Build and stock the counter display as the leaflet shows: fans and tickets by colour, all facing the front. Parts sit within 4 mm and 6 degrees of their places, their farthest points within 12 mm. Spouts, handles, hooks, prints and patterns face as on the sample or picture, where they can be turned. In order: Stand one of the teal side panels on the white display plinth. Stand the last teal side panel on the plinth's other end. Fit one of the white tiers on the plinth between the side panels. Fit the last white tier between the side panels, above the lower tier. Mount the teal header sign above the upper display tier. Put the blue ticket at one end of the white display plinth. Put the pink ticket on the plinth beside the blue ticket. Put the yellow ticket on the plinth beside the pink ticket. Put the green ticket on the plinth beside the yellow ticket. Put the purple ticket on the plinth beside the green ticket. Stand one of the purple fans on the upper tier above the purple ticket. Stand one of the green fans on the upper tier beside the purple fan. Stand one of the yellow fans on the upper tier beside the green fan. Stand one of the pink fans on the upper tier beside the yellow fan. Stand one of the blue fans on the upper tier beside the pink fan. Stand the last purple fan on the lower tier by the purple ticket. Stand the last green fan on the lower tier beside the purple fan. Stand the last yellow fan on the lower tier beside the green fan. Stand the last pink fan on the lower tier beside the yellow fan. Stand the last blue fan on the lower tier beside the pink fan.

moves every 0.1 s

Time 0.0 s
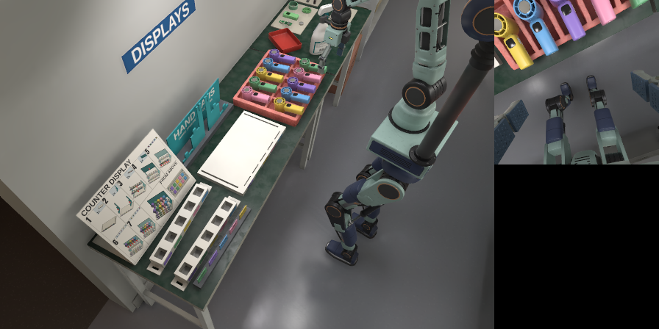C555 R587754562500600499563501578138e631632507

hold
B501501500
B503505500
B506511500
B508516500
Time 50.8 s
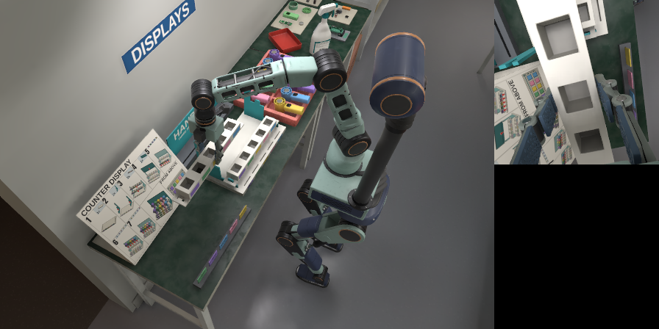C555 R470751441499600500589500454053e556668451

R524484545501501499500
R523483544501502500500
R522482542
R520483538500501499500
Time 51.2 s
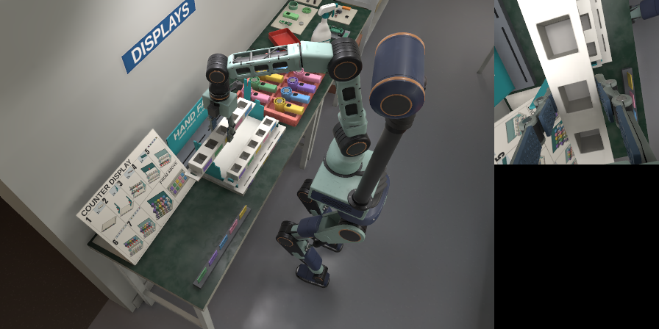C555 R480744461499600500588501452053e567664457

R515490526
R509496516
R505498506
R501499501
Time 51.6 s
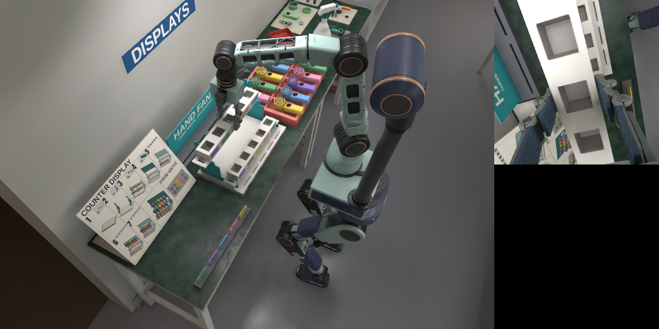C555 R484741468500600500588500452053e571663459

hold
hold
R500503504
R501508509
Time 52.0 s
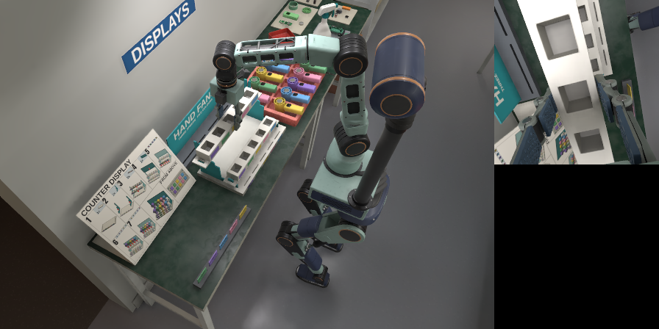C555 R484742469500600500588500452053e571663459

R501516518
R502522526
R505528531
R509533533
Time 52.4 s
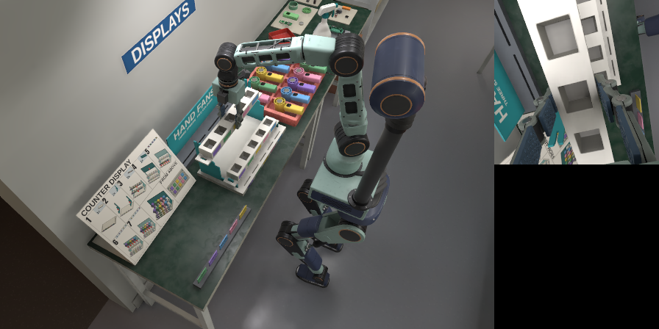C555 R485751479500600500588500452053e569663460

R512535532501500500500
R512534531
R509532529
R503527525
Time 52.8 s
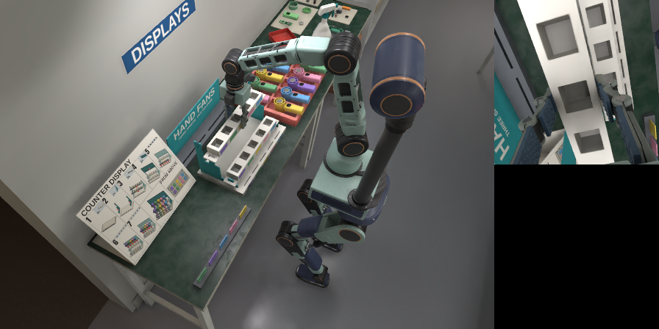C555 R490766493500600500588500452053e566664463

R500521516
R499513506
R500506501
hold
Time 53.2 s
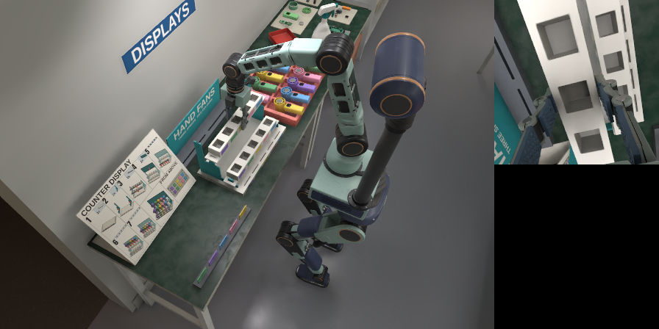C555 R489773497500600500587500451053e562666464

R500499500500499500500
hold
hold
R500499501499500501500
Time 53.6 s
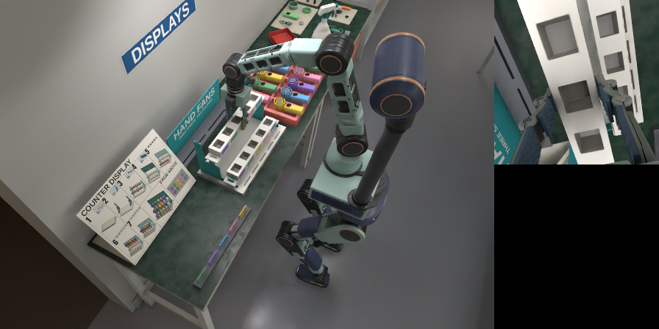C555 R489773497500600500588500452053e562666464

R499499503498500501500
R500500503497500501500
R500501502497500501500
R500501501
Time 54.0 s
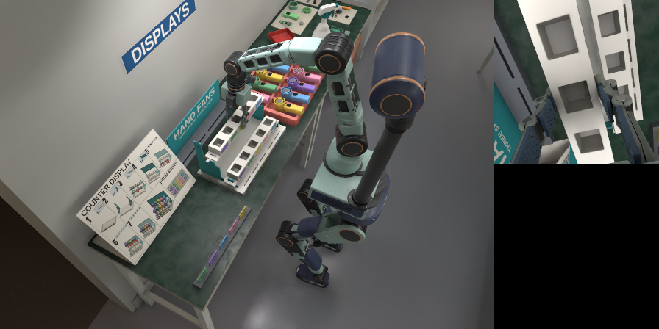C555 R489774498498600496588500452053e561666465

R500502500499500501500
R500505500
R500507500
R499505498
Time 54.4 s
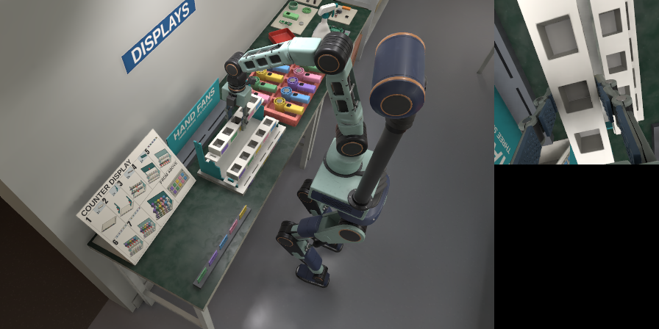C555 R489775498497600495588500452053e561666465

R498503496
R499502497500500500500
R499503498501500500500
R500505499501500499500
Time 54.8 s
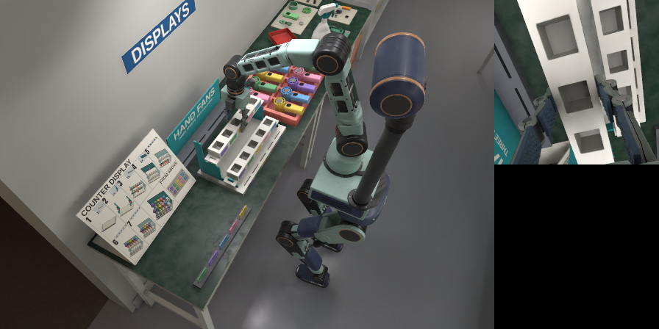C555 R489777497498600498588500452053e560666465

R500507499501500499500
R500510500501500499500
R501514501
R501516501
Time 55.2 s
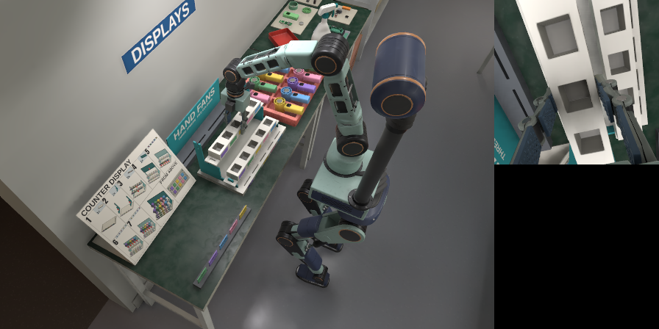C555 R488780497498600498588500452053e558667465

R501516501
R501520501
R500522501502500499500
R500523501
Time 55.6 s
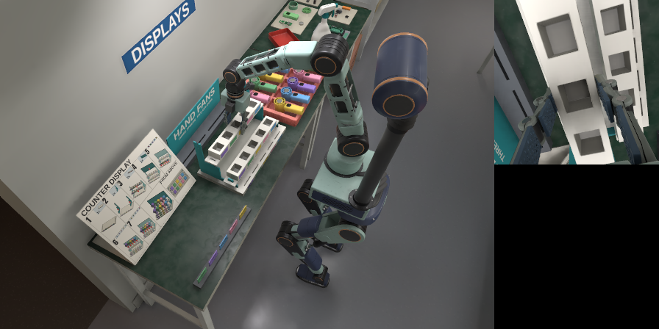C555 R488780497498600499588501453053e557667465

hold
R501522501
hold
hold
R500519501
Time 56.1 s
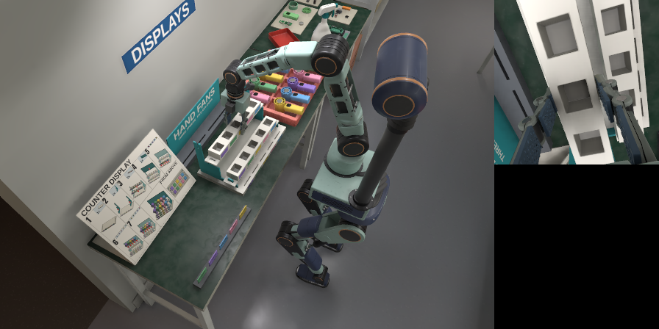C555 R488780497498600499588501453053e557667465

R500515501
R500509501
R500503500500500500500
R500499500
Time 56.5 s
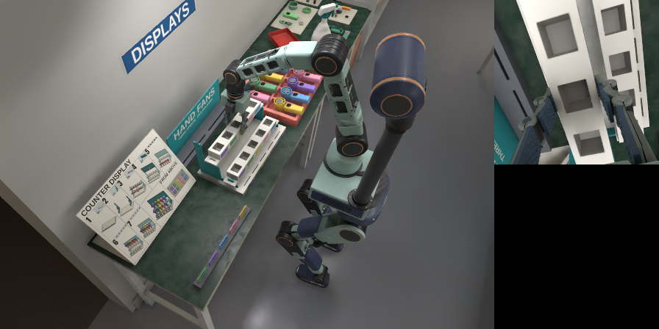C555 R488780497498600499588501453053e558667465

R500496500
R500495500
hold
hold
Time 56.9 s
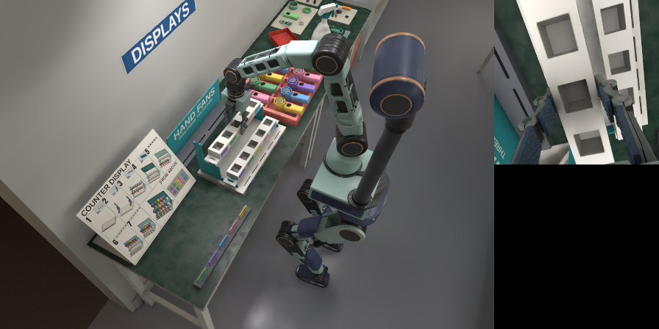C555 R488780497498600498588501453053e559667465

hold
R499497500503500499500
R499495500504501498500
R498494499505501498500
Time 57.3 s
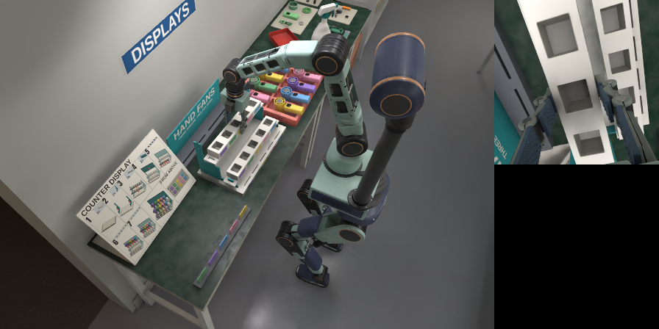C555 R488779496498600500587501452053e559667464

R499495499505500497500
hold
hold
R500499500
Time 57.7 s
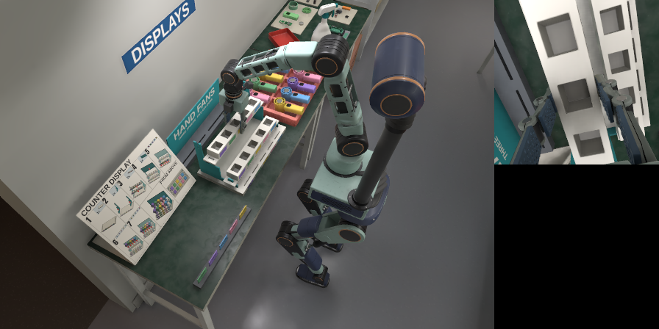C555 R488778496500600503587501452053e559667463

hold
hold
R500501499
R500503499502499499500
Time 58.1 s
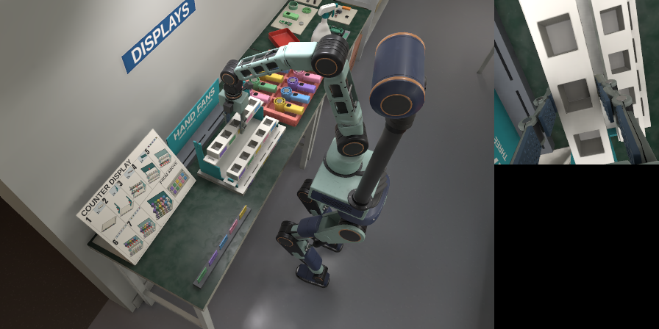C555 R488778496501600504588501452053e558667463

R500505499503499499500
R499505499502499499500
R500503500
hold
